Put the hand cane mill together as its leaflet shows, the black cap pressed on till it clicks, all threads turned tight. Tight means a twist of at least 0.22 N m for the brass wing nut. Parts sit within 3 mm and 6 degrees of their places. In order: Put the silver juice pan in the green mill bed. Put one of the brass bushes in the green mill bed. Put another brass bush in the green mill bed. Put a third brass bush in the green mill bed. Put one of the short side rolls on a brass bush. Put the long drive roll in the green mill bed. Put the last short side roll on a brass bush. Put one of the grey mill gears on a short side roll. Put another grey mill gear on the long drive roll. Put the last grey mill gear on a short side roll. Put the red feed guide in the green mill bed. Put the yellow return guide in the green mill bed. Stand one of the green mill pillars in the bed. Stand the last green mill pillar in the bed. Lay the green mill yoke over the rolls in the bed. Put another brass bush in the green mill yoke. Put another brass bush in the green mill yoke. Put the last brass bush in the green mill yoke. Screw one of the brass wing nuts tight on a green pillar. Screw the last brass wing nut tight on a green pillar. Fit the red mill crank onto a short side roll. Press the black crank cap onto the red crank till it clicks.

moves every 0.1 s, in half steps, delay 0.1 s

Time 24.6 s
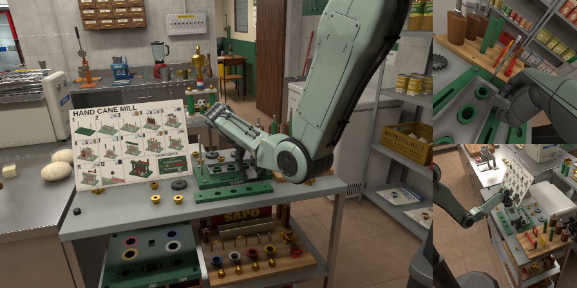C523 R526624481497600506598502521030t520532649i531581650m508581650r486552567e545570394

R500500500500500500500t499500500i500499500m500499500
Rt500499500i500501500m500501500
hold
Rt500501500i500501500m500501500
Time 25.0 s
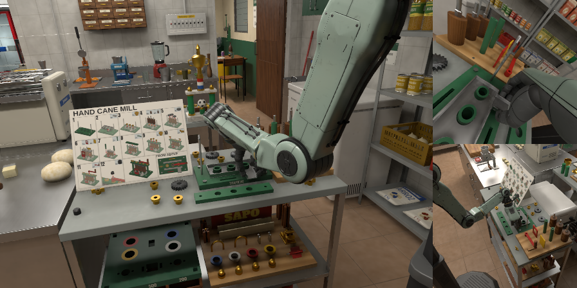C523 R526624481497600506598502521033t519529649i531582650m508582650r486552567e545570395

Rt500500499i500501500m500501500
Rt500496500i500505500m500505500r500500501
Rt500495500m500506500r500498506
Rt500496500i500503500m500504500r500497508
Rt500499500m500500499r500498509
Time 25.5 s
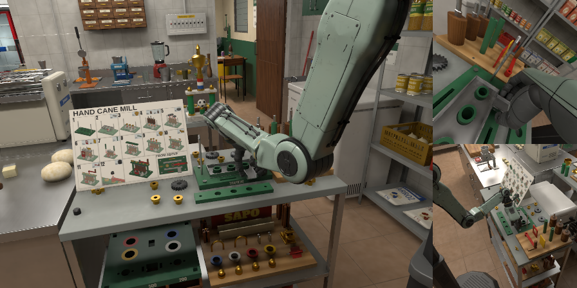C523 R526624481497600506598502521042t520526649i531587650m508588650r487550570e545570394

R501492498m500499500r500499507
R500476500m500499500
R494456503500496500500
R481438510500490500500r500500501
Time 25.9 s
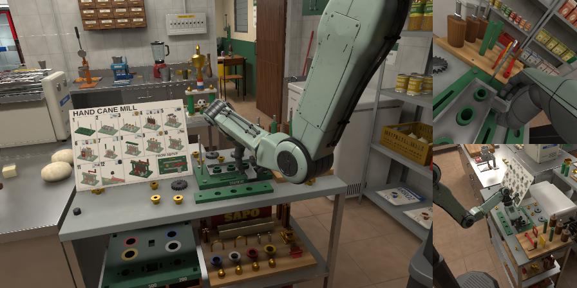C523 R526620481497600506598502521042t520525649i531587650m508587650r487548579e545570394

R464444519500480500500r500500501
R445468528499470502500
R438490536499466502500
R441498542501466503500
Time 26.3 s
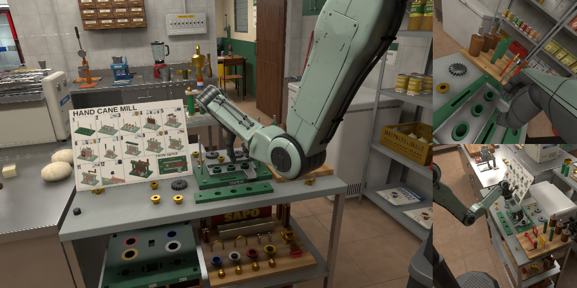C523 R517611486495600505592503538042t520525649i531587650m508587650r487548580e542568397

R445500544502464504500
R449500549502464504500
R452500551502464504500
R454500552502464504500
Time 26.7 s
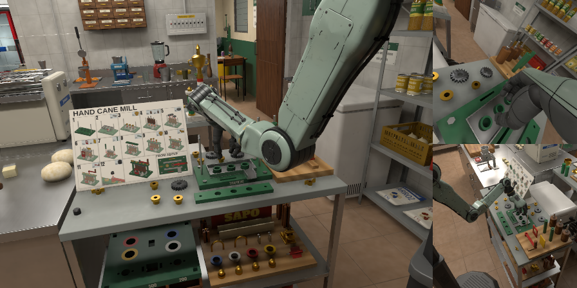C523 R504611496492600504578504562042t520525649i531587650m508587650r487548580e538566402

R455500555502464504500
R455500557504464505500
R456500556504464505500
R459500555504464505500
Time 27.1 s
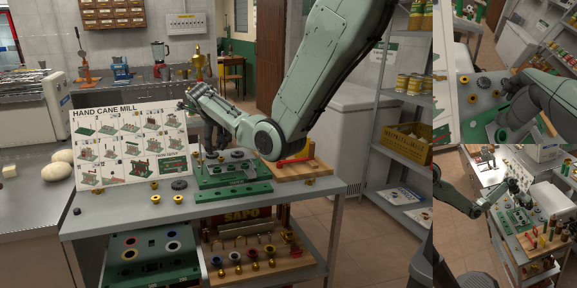C523 R494611508489599502558504581042t520525649i531587650m508587650r487548580e535563408

R460500558504466505500
R460502558506466506500
R459502559506464506500
R460502558506466506500
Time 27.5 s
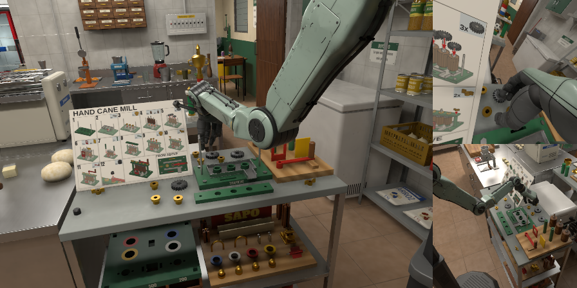C523 R484611521486599501534503594042t520525649i531587650m508587650r487548580e532558416

R461506556506466506500
R463512552504468505500
R470520545504474505500
R478532534504480505500
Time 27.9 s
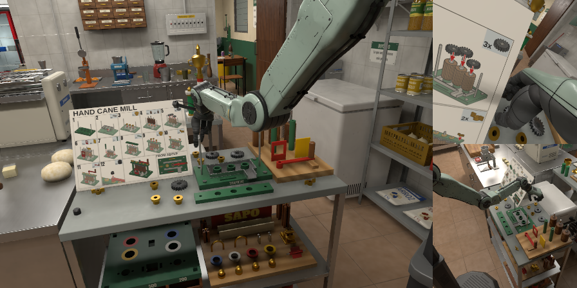C523 R475613533483599500509501600042t520525649i531587650m508587650r487548580e529551426

R489536519502488504500
R496526507
R500516500
hold
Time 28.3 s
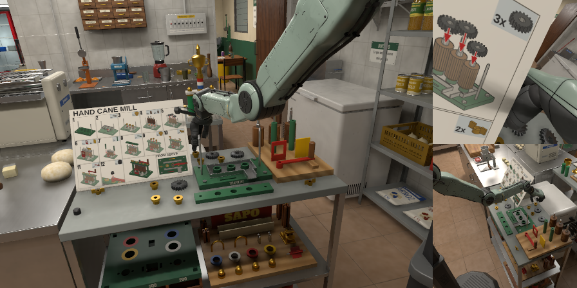C523 R473619537481598500501500600042t520525649i531587650m508587650r487548580e528546432

hold
hold
hold
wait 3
R500502500i499499500
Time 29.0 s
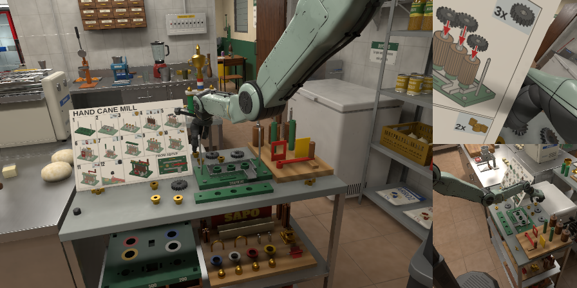C523 R473619536481598500501500600042t520525649i531587650m508587650r487548580e528546432

R500506500t500506499i499496499m500497499r500500499
R500510500t500501500i500498500m500498500r500500501
R500510500t500504500i500498500r501500500
R498508499t501510498i500495499m500495499r500500498
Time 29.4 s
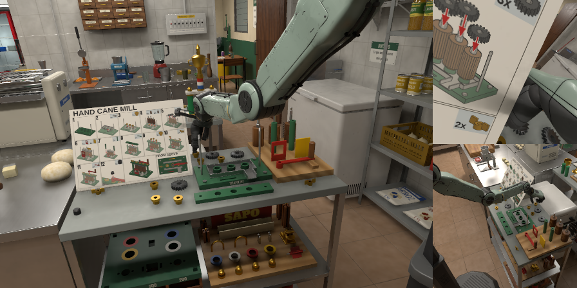C523 R473621536481598500501500600037t520528648i531584650m508585650r487548580e528546432

R498508499t500501500i500499500m500499500r500500499
R500510500t500498500r499500500
R500510500
R500510500r500500501
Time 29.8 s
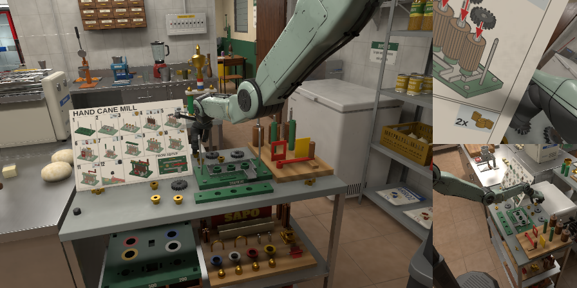C523 R473623536481598500501500600034t520530648i531583650m508584650r486548579e527545433

R500508500
R500508500
R500510500
R500510500
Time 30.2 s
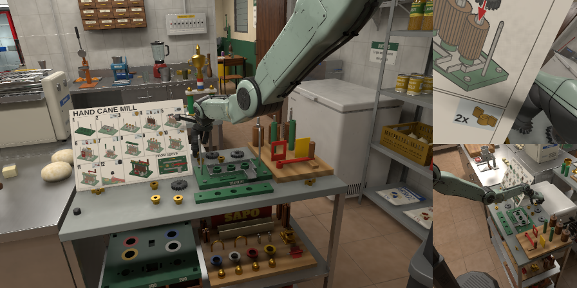C523 R473625536481598500501500600036t520529648i531583650m508584650r487548580e527544434

R500510500
R500506500
hold
hold
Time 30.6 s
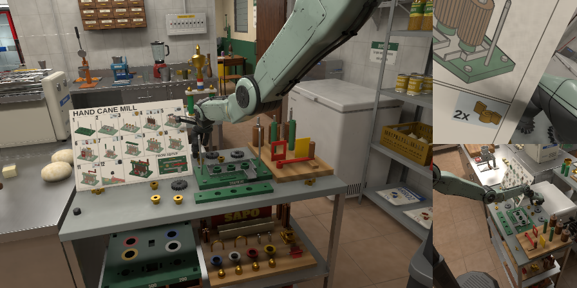C523 R473627536481598500501500600036t520529648i531583650m508584650r487548580e526543435

R500500500
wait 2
Rt500502500i500496500m500497500
Rt500504500i500495500m500495500
Ri500495500
Rt500503500i500495500m500495500
